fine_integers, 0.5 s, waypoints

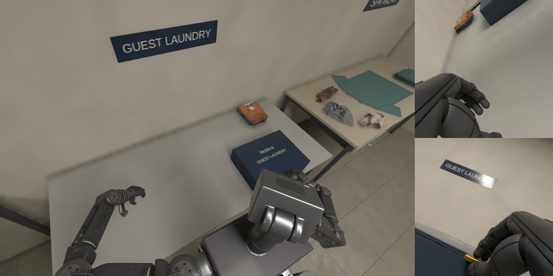R 274 -527 121, 73 43 -53, 59 1 81, 8, tips 13 25 105, 17 43 104, 4 49 107, -11 50 103, -23 46 91. L 496 298 163, 0 -1 -100, -43 90 -1, 34, tips 13 -16 105, 18 -63 105, 3 -62 105, -11 -63 102, -23 -65 92. Base. Camera 29 197 1116, 55 -32 -77, -46 -89 5
27359,-52698,12061,15343,19457,12779,804,1295,2545,10536,1718,4307,10375,364,4911,10676,-1065,5041,10281,-2318,4624,9144,49574,29786,16262,-6882,30621,-92,3399,1267,-1592,10468,1756,-6275,10486,324,-6228,10520,-1059,-6293,10211,-2289,-6455,9180,0,0,0

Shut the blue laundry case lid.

27276,-52668,11743,15470,19454,12823,256,1307,2872,10335,1722,5164,10495,349,5222,10480,-1072,5546,10196,-2415,5326,9287,49575,29737,16268,-6882,30626,-105,3412,1298,-1612,10462,1754,-6279,10483,322,-6233,10516,-1043,-6238,10205,-2323,-6420,9127,3,53,1
